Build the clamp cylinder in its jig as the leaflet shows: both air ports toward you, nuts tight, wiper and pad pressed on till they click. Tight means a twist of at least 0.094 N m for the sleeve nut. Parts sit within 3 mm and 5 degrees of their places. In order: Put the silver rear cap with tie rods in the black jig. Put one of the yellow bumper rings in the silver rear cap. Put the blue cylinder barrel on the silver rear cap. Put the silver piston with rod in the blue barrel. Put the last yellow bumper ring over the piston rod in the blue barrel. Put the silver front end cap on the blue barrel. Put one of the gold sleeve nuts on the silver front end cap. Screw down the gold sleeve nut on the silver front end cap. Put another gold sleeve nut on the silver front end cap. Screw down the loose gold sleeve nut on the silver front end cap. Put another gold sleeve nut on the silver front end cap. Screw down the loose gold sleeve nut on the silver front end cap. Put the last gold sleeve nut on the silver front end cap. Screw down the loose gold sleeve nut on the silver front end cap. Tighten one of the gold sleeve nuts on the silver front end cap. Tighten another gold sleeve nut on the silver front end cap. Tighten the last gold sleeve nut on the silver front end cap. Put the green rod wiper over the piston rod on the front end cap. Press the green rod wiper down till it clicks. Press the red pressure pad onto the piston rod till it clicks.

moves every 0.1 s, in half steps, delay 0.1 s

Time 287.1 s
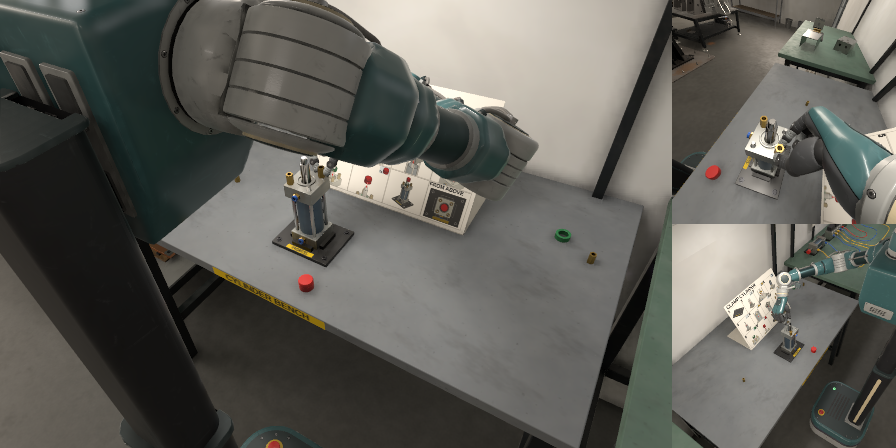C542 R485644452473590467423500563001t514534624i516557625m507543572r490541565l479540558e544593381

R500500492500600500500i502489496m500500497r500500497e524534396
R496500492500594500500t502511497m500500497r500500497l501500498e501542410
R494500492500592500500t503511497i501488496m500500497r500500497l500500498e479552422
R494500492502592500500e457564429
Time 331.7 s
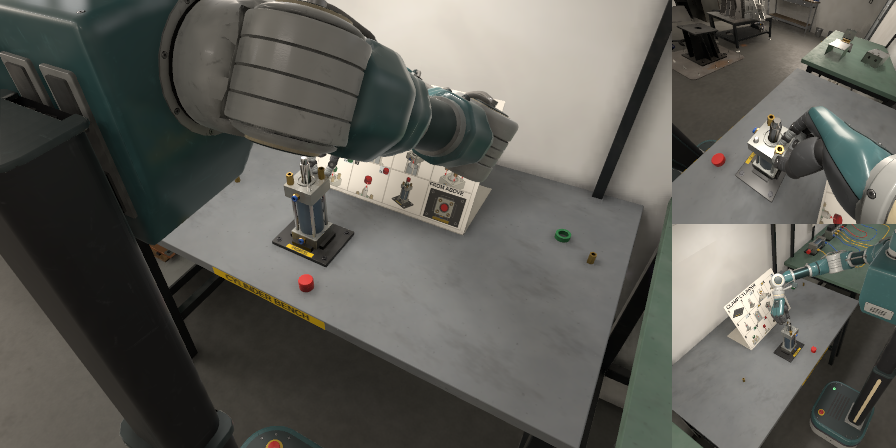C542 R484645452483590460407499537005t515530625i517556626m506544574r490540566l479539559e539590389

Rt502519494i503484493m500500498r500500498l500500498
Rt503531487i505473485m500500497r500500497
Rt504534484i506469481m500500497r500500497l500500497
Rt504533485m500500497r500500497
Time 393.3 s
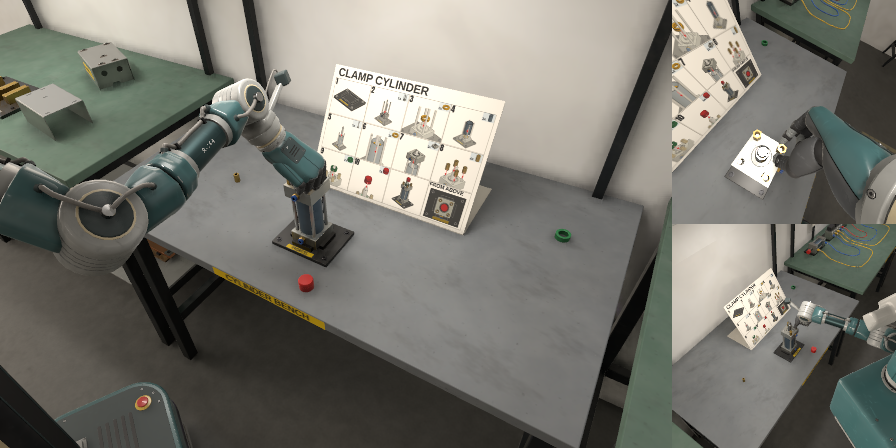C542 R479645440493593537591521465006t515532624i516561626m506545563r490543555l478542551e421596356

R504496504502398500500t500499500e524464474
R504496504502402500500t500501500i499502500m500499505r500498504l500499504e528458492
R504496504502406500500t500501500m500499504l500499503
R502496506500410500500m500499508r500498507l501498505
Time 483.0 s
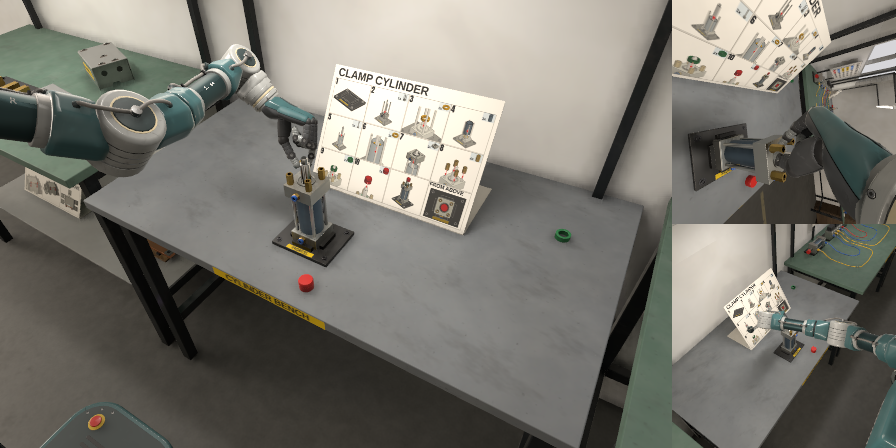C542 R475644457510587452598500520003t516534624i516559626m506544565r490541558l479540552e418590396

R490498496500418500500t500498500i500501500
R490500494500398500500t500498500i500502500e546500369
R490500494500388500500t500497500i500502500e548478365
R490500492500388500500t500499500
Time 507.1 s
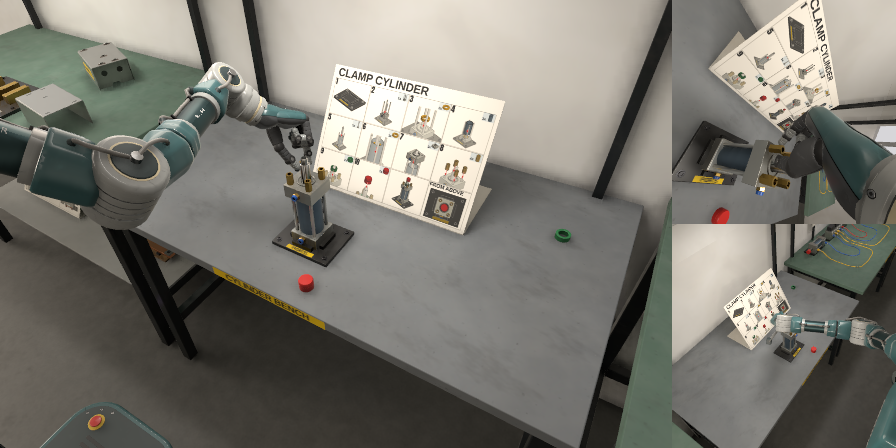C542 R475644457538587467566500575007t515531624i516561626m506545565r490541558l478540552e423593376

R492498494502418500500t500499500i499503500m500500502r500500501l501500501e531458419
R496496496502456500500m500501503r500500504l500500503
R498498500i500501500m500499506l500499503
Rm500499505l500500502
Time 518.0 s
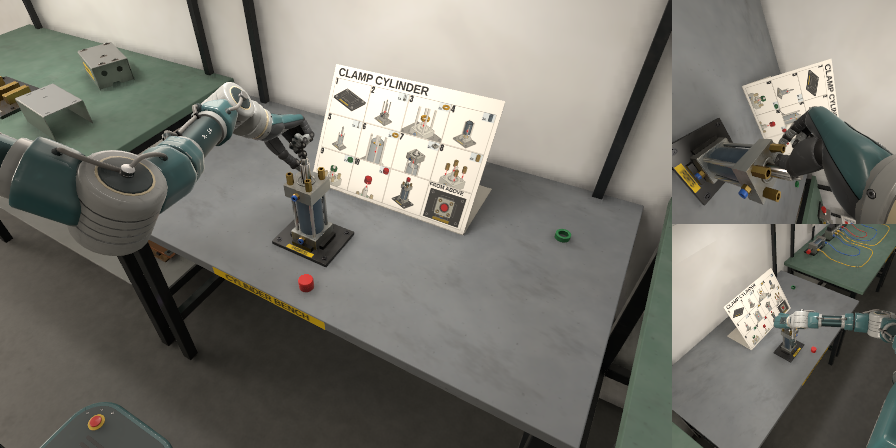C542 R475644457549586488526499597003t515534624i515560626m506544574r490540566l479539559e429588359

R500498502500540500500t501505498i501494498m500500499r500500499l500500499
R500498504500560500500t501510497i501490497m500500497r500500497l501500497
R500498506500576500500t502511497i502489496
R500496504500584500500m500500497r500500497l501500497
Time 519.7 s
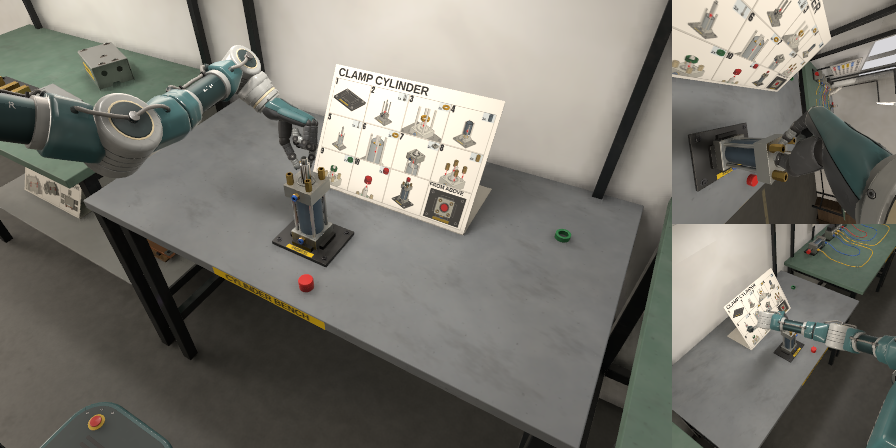C542 R475645457505587451599500512002t515535624i516558625m507545563r490542557l478541551e415590401

hold
R496496500500488500500t501506498i501495498
R494496500500470500500t499500500i500499500
R492496498500442500500t500499500i500501500
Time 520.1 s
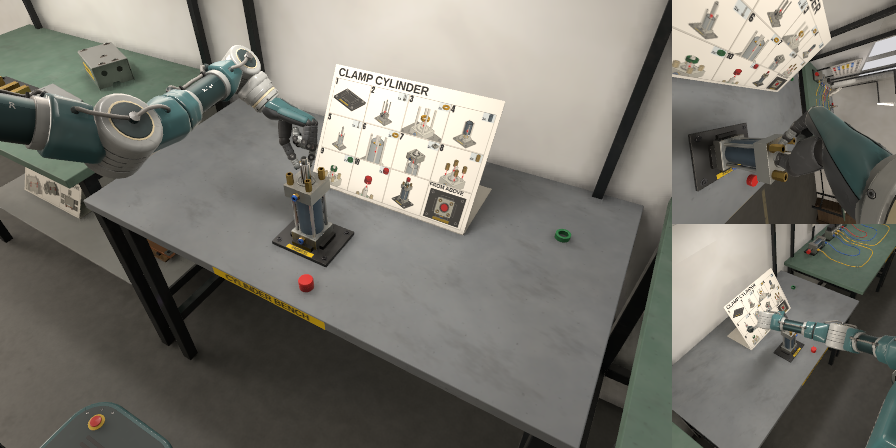C542 R475645457507587451599500514002t515535624i516558625m507545562r490542556l478542551e415591400

R490498498500418500500t500499500i500502500
R490500494500398500500t501498500i500502500e544506369
R490500492500388500500t500498500i500502500e548484363
R492500490500388500500t500498500i500502500e544466373
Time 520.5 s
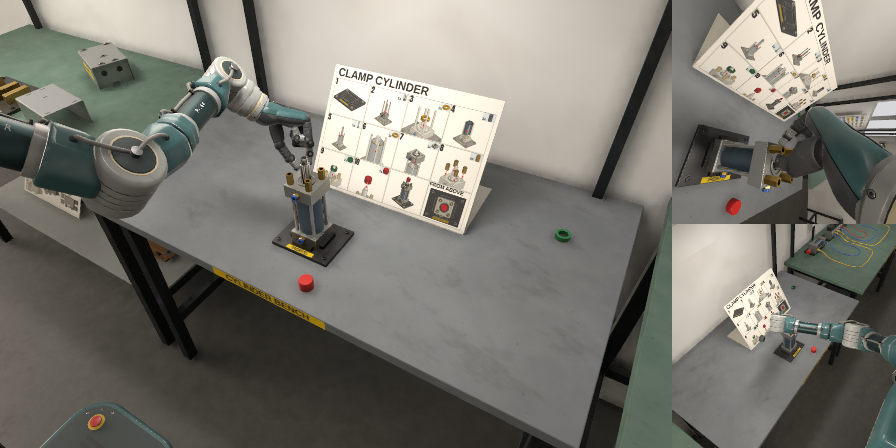C542 R475644458531587461579500561006t515532625i516561625m507545562r490542556l478542551e421595380

R492500492500400500500m500499501r500500501l500499501e536458399
R494498494502438500500m500501504r500500503l501497503
R496498498502474500500i500501500m500500505r500499503l501498505
Rm500499508r500498507
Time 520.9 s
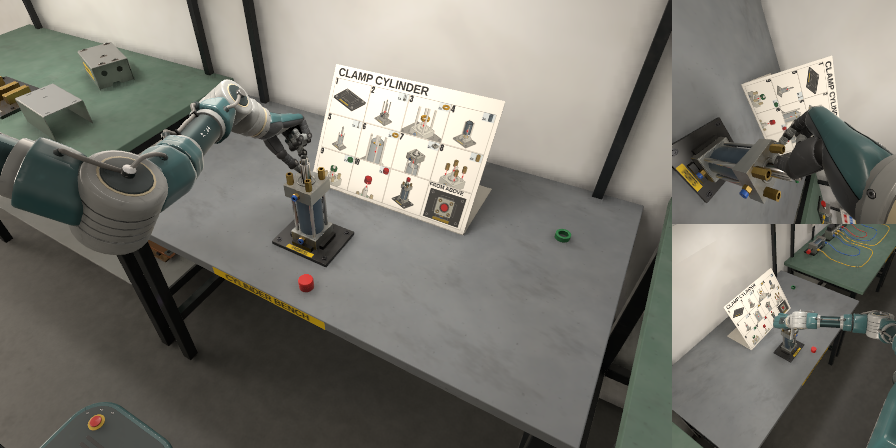C542 R475644457549586488524499597009t515530624i516563626m507545565r490542558l479539553e429588359

Ri499501500
Rm500500502r500499504l500500502
Rm500500502r500500502
Rr500500502l500500502
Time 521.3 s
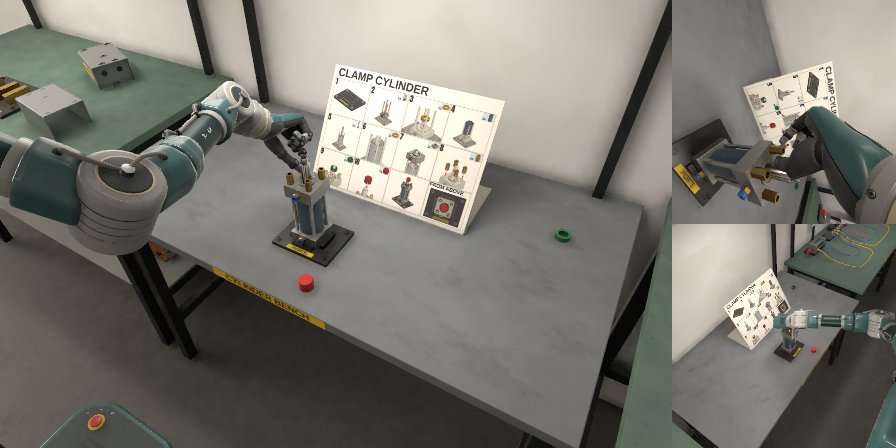C542 R475644457549586489523499597009t515530624i515564626m507544571r490540564l479539557e429588359

R498500498
Rm499500502l500500502
R498500498
hold
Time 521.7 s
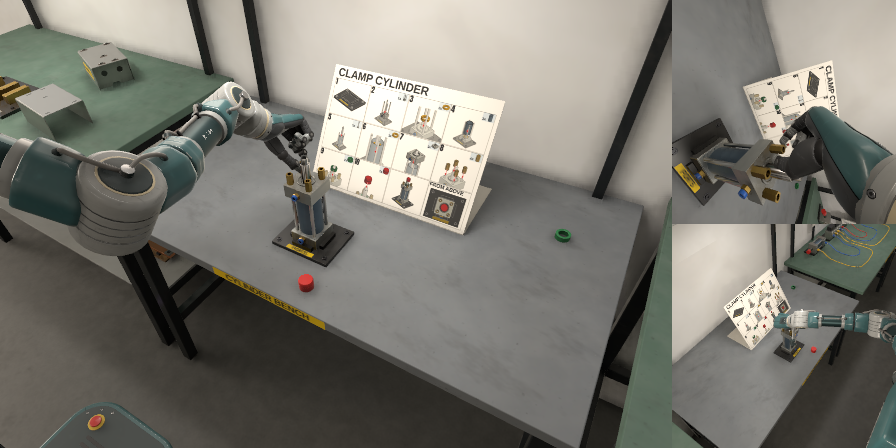C542 R475644457549586489523499597009t515530624i515564626m506544573r490540566l478539559e429588359

hold
R496498500500502500500t500505500i501494500
R498498500500506500500
R498498500500512500500t500505500i501494500
R498496500500520500500t500501500
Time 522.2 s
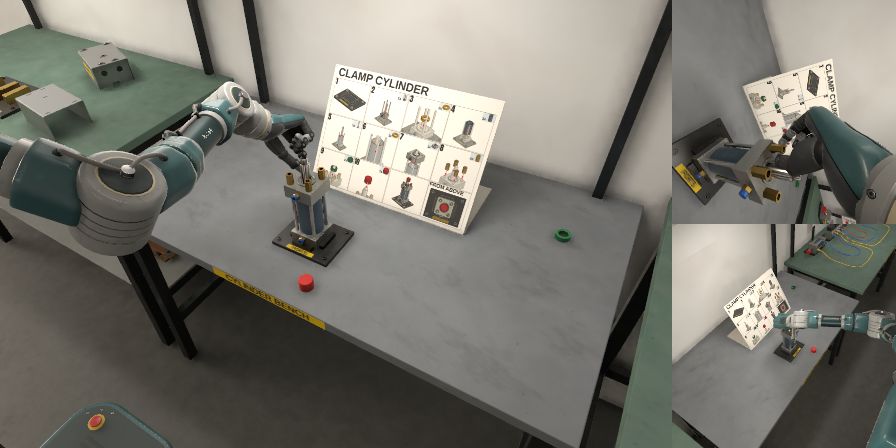C542 R475644457549586488526499597003t515534625i516560626m506544574r490540566l478539559e429588360

R498498502500538500500t500504498i501495498r500500499
R500498504500558500500t500509497i501490496m500500497r500500497l501501498
R500498504500576500500t501511496i502488495
R500496504500586500500m500500497r500500497l501501497
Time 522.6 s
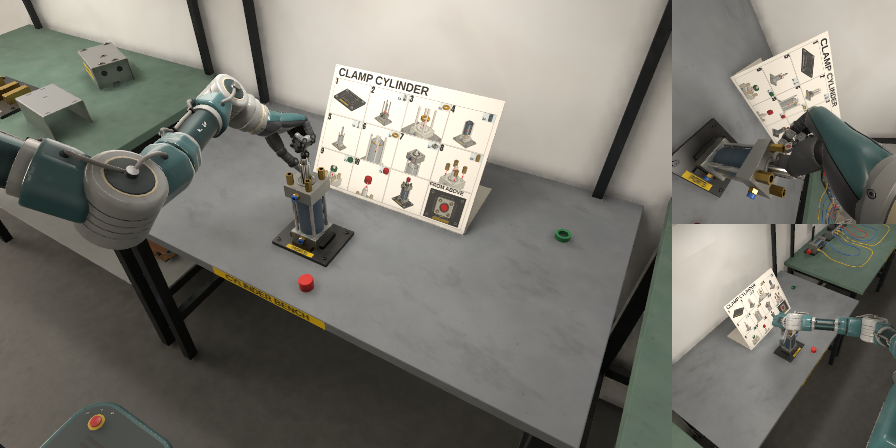C542 R475644457542587474554500584001t515535624i516558625m506544573r490540564l479540558e426592366

R502496504500590498500i501490497m500500497r500500497
R502496504498588498500m501500497r500500497l500500498
R502496502498584500500m500500497r500500497l500500498
R502496500500574500500
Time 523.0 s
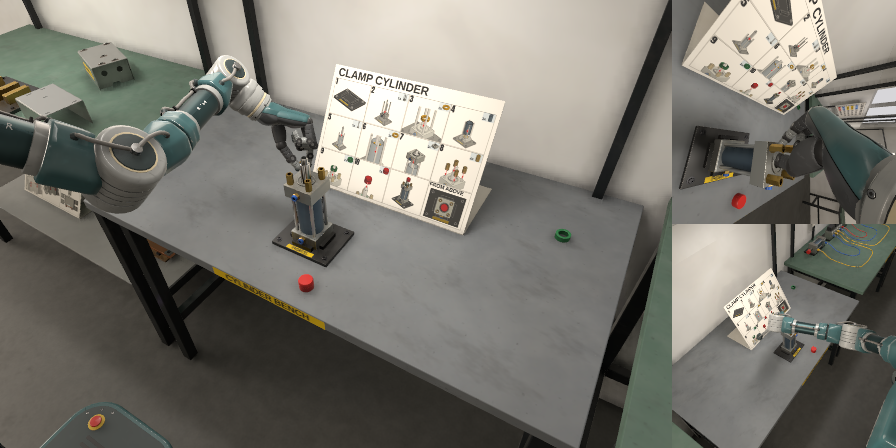C542 R475645457519587455592500538001t515535624i516558625m506544569r490540561l479540555e419595387

R500496500500548498500m500500497r500501497l500501498
hold
hold
Rm500500497r499501498l500501498
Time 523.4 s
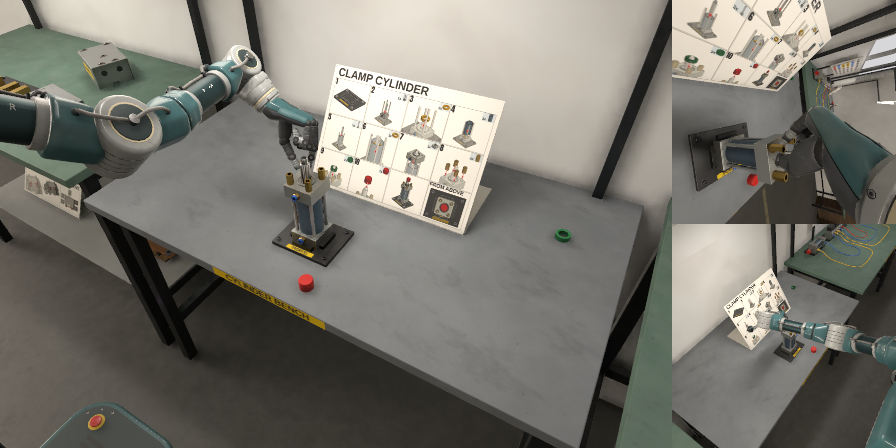C542 R475645457505587451599500511001t515535624i516558625m506544566r490541558l478541553e414591401

hold
hold
Rm500501499r500502499
R496494500
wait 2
R494496500500486500500t501508498i501492497e510498486
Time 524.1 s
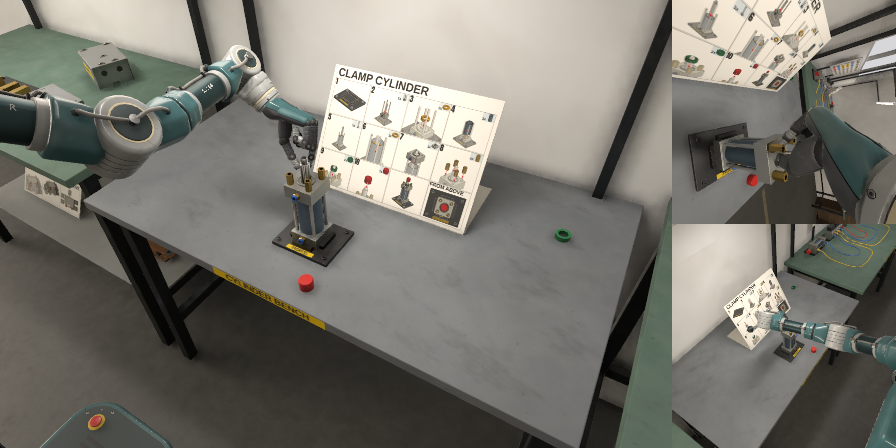C542 R475645457505587451599500511002t515535624i516558625m507545563r490543556l478542551e414591401

R492496500500470500500t500503499i500497499
R492496498500442500500t500499500i500501500
R490496498500418500500i500501500
R490498494500398500500t500498500i500502500
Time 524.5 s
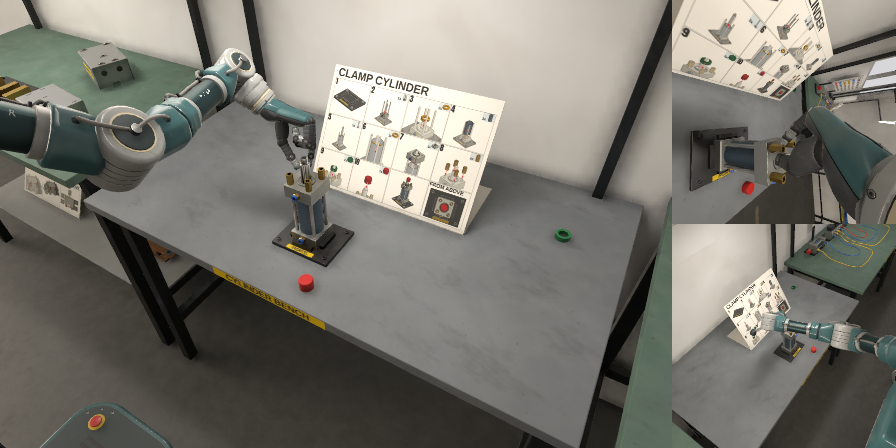C542 R475644457519587454592500538004t516533624i516559626m507546563r490543556l478542551e419595387

R490500492500388500500t500498500i500502500
R490500490500388500500t500497500i500502500e544468375
R492500492500400500500t500498500m500500501e542454399
R496498494502438500500t500499500i500502500m500501503r500499502l500500503
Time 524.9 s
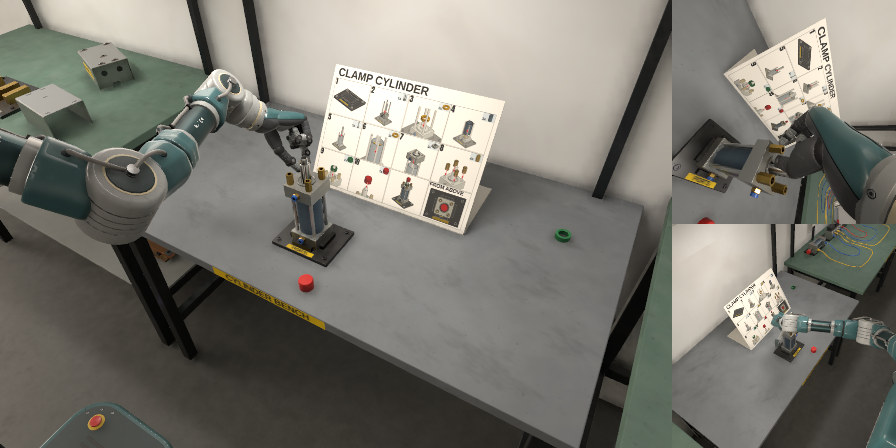C542 R475644457546586479541500591008t516530624i516562626m507546563r490543556l478542551e427590362

R498498498502474500500m500499505r500498506l501498505
Ri499501500m500498508r500498504l501498506
Rm500499505r500497504
Rm500501503r500498503l500500502
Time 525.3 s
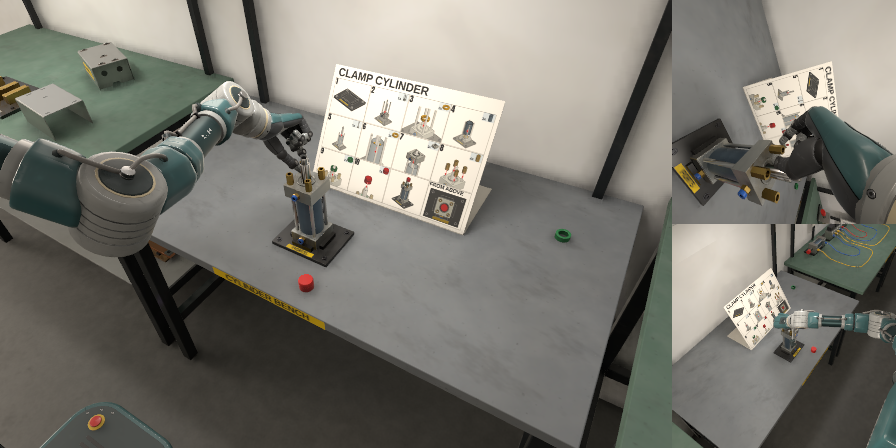C542 R475644457550586489523499597009t516530624i516564626m507544568r490541560l479540556e429588359

Rm500500502r500499503l500500502
hold
R498502498r500500502
R498502498m500500502l500499501
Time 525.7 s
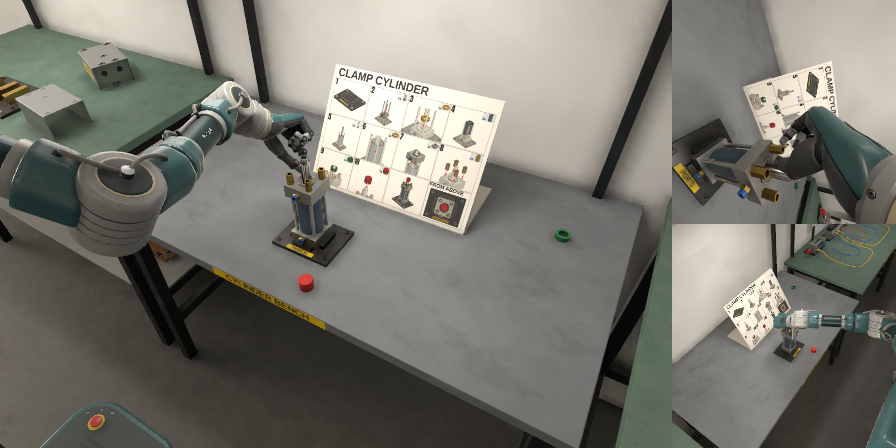C542 R475644457549586489523499597009t515530624i515564626m507544572r490539564l478540559e429588359

Rr500501501
Rr500501501
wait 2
R498498500500502500500t500504500i501494500
R498498500500506500500
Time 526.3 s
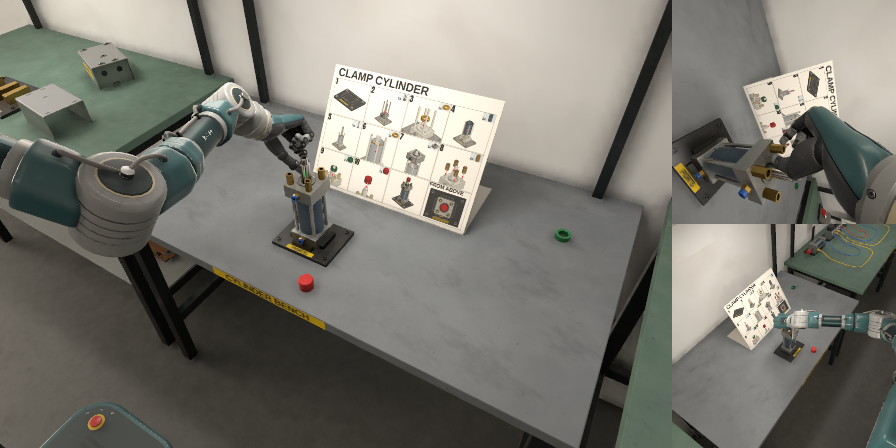C542 R475644457549586489523499597009t516530624i515564626m507544574r490540566l478539560e429588359

R498496500500512500500t500504500i501493499
R496498500500520500500t499504500i500495500
R496498502500538500500t499501500i500496499
R498498504500558500500t500505498i501492497m500500499r500500499l501500499
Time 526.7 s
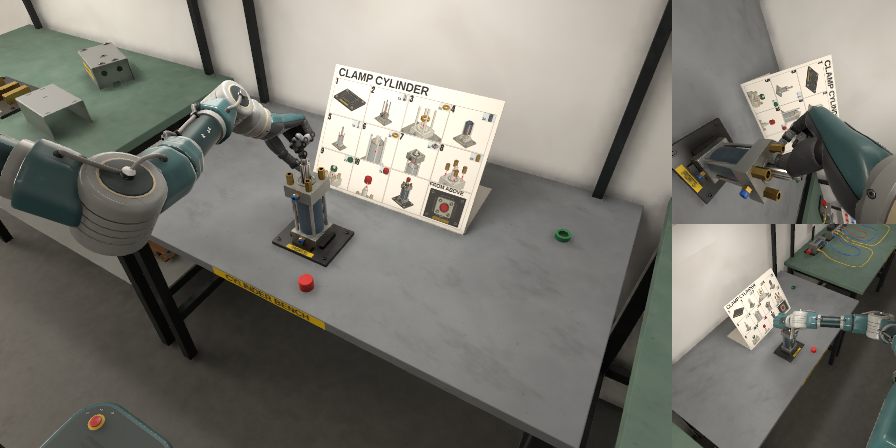C542 R475644457548586484534499594003t515534625i515559627m507544574r490540566l478539560e427591363

R502498504500576500500t501509497i502487495m500500497r500500497l501500497
R502498504500586500500t502510496i502487495
R502496502500590500500t502510497i502488496m500500497r500500497l501500497
R502496502498588500500m500500497r500500497
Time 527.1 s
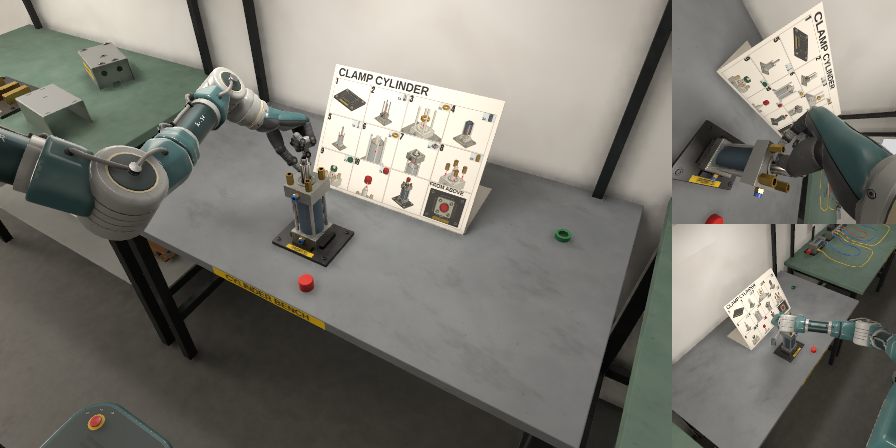C542 R475644457535587465571500570001t515534624i516557625m507544572r490540563l479539557e422595375

R502496502498584500500m500500497l501501498
R502496500498576498500m500500497r500500497l500500498
R500496500500548498500
Ri502489496m500500497r500501497l500500498
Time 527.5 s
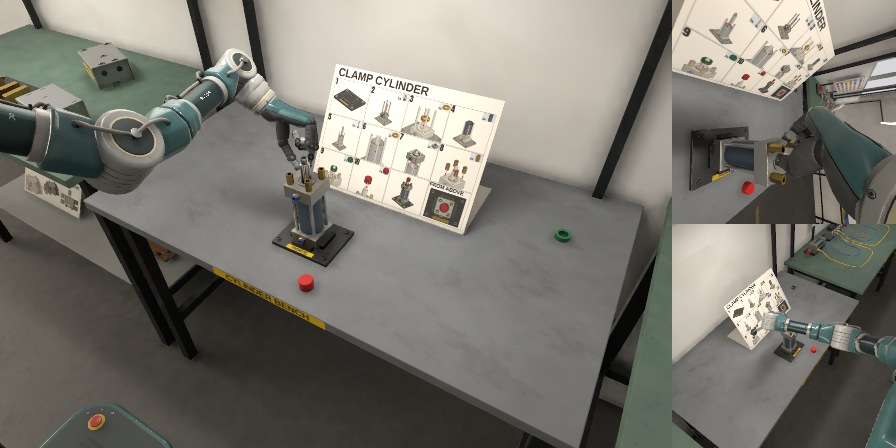C542 R475645457506587451599501514002t515534624i516557625m507544568r490540560l479539554e414592401

R496496498
Rm500500497l500501498
hold
Rm500501498r499501499l500501499
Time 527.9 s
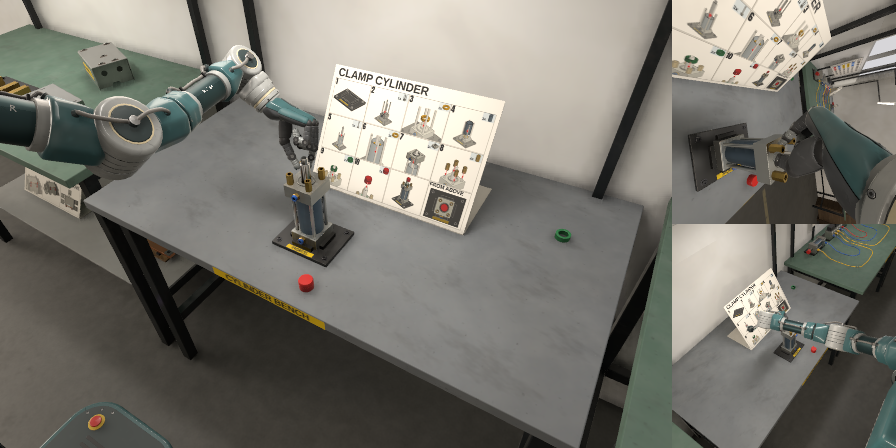C542 R475645457505587451599500512002t516534624i516557625m507544564r490541557l479540552e414591401

hold
R494496500
R492494502r500502499l500501499
hold
hold
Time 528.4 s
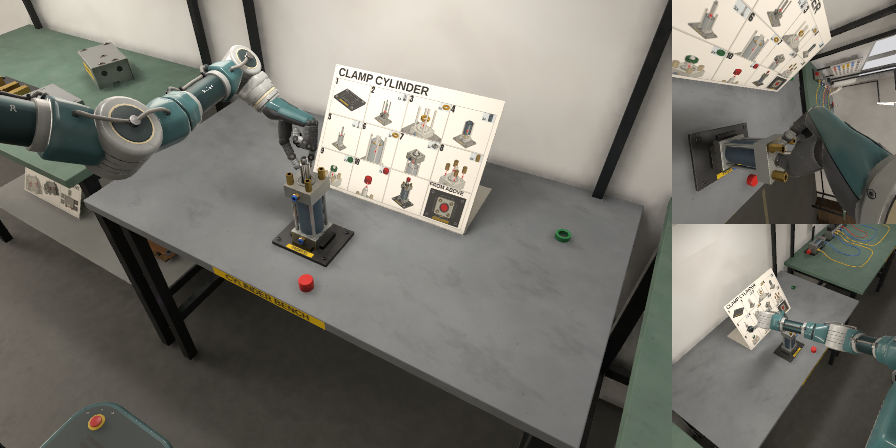C542 R475645457505587451599501512002t516535624i516558626m507545563r490543556l478542551e414592401

hold
R494496500500488500500t501505499i501493498
R494496500500470500500t500501500i500499500e517508460
R492496498500442500500t500499500i500501500
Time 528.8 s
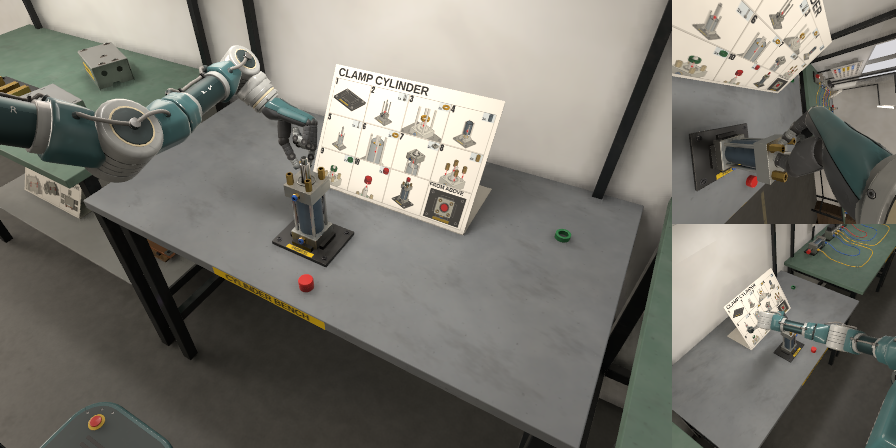C542 R475645457510587452598500520003t516534624i516559626m507545563r490543556l478542551e415593397

R490496496500418500500t500498500i500501500
R490500494500398500500t500498500i500502500
R490500492500388500500t500497500
R490500492500388500500i500502499e544468373
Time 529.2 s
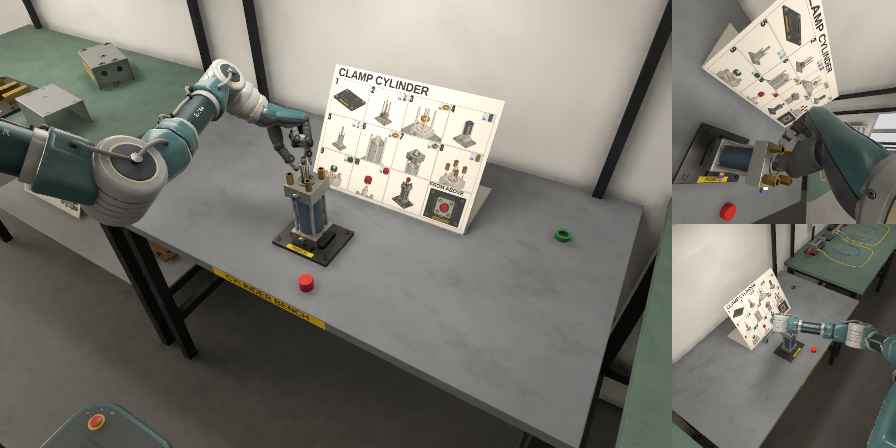C542 R475644457534587464573500569006t516532624i516561626m507545563r490543556l478542551e421596380

R492498492502400500500e542452397
R496496494502436500500t500501500i500502500m500500501r500499501l500499501
Rt499500500m500498504r500498504l500499504
Ri499501500m500497505l501497504
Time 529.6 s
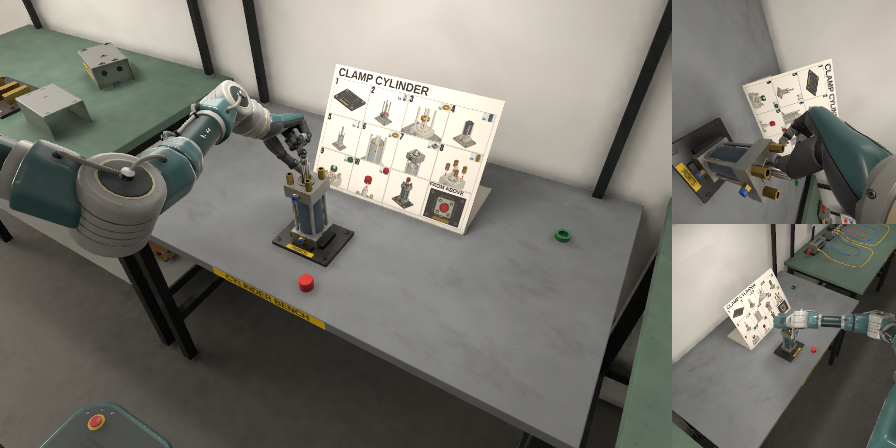C542 R475644457549586488524499597009t516531624i516563626m507545564r490542556l478541551e428589360

Rm499500505r500499506l501499505
Rm499500504
Rr500500504l500500503
Rm500500502l501499502
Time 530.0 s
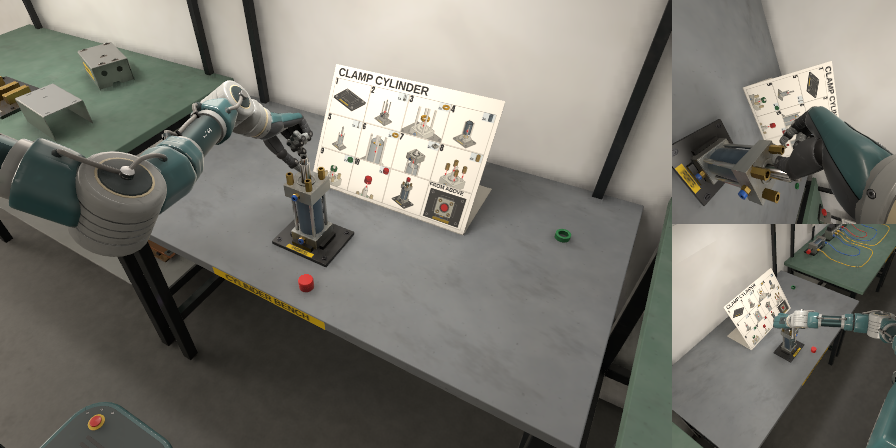C542 R475644457549586489524499597008t515530624i515564626m506543570r490541563l478540557e429588359

R500500498m500500502r500500502l500500502
R500502498m500500502
Rm500500502r500499501l500500501
Rt500499500m500500502
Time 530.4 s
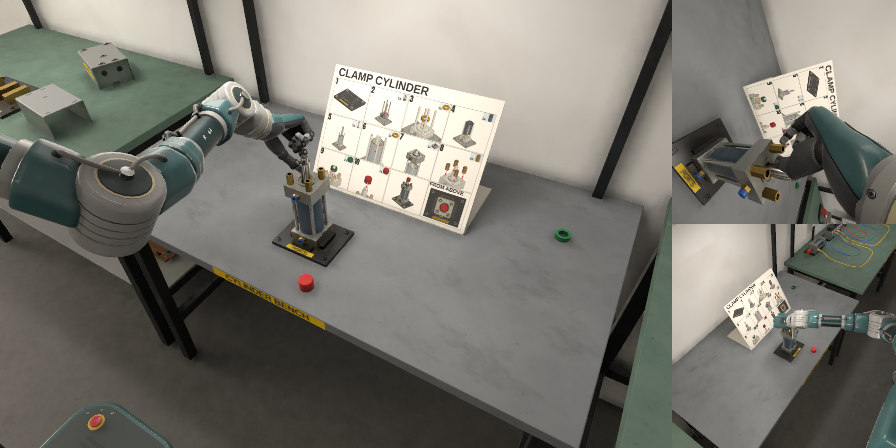C542 R475644457549586489524499597008t515530624i515564626m506543573r490540566l478539559e429588359

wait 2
Rt500504500i500495500m500501501
R498498500500504500500
R498498500500512500500t500504500i501494500
R498496502500520498500t500504500i501494500
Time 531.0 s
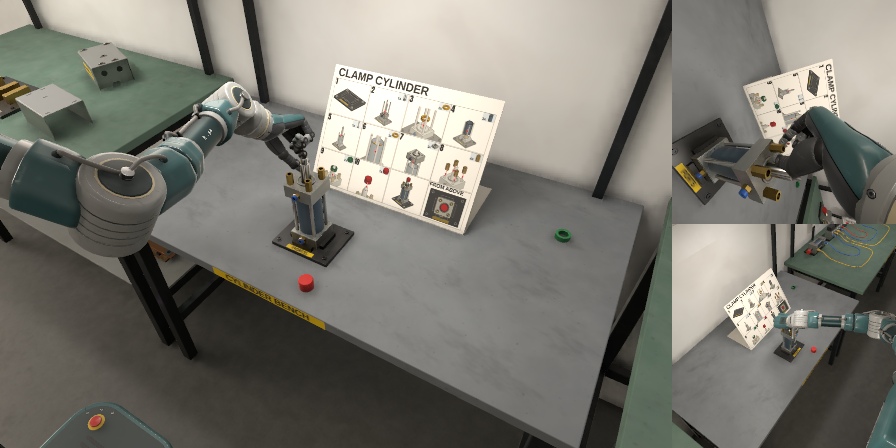C542 R475644457548587488526499597004t515533624i515560626m506544574r490540566l478539560e428589359

R498498502500540498500t500502500i500499499
R498498504500560500500t501503499i501495498
R500498504500576500500t501507497i502490496m500500497r500501498l501501498
R502496504500584500500t501510497i502487496r500500497
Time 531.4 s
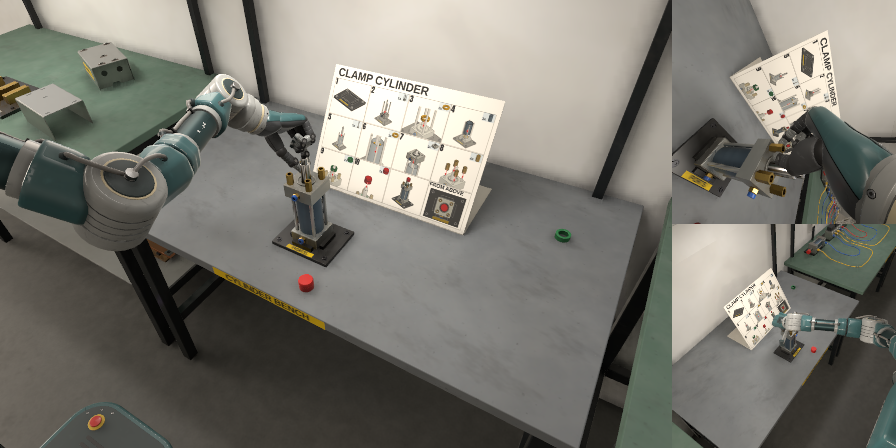C542 R475644457542587474554499584002t515534624i516559626m506544574r490540566l479539560e425593366

R502496504500588500500t501510497m500500497r500500497l501500497
R502496504500588500500m500500497r500500497l500500498
R502496502498584500500m500500497r500500497l500500498
R502496500498574500500m500500497r500500497l500500498
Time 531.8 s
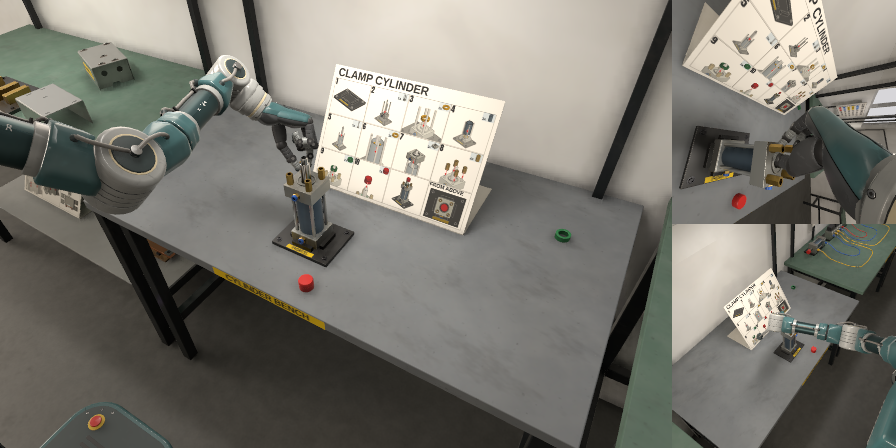C542 R475645457518587455592500539001t515534624i516557625m506544570r490540562l479540556e418596387

R500496500498548498500
Rt502511496i502490496m500500497r500501497l500501498
hold
R496496498m500500497r500501498l500501498
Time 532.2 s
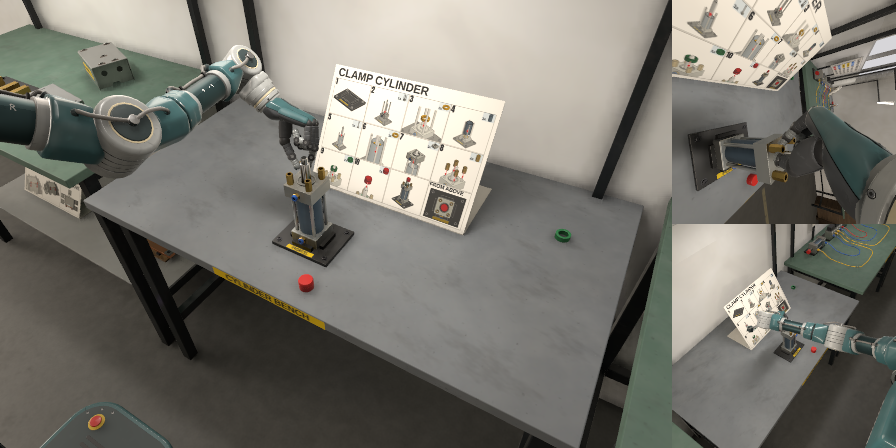C542 R475645457505587451599501511002t515534624i516557625m506544567r490541558l479540554e414591401

hold
Rt501511497i501490497m500500497r499501499l500501498
hold
hold
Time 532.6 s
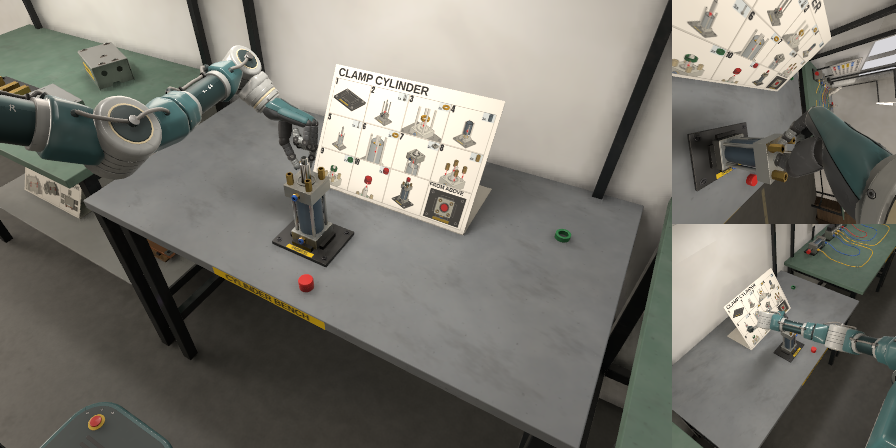C542 R475645457505587451599500511002t516534624i516558625m507544563r490542557l478542551e414592401

R496494502m500501500r500501499
R494494502
hold
hold
R494496502500486500500t501509497i501491497
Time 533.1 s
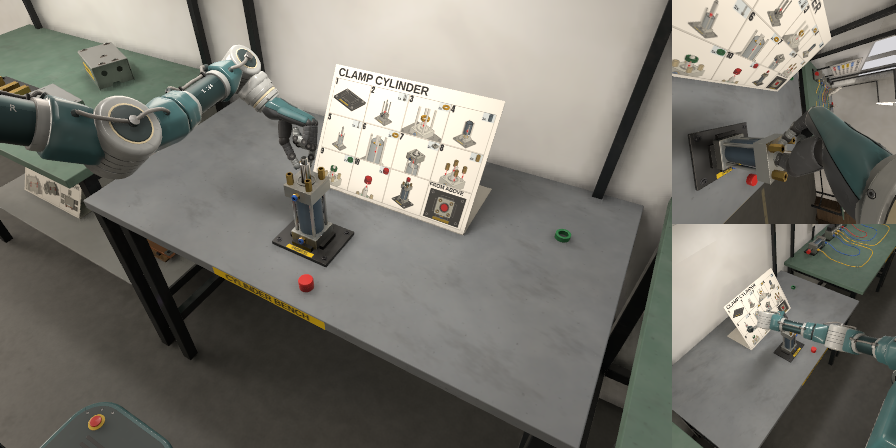C542 R475645457505587451599501511002t515535624i516558626m507545563r490543556l478542551e414592401

R494496502500470500500t500504499i500496499e517508458
R492496498502442500500t500499500i500501500
R490496496500418500500
R490500494500398500500t500499500i500502500
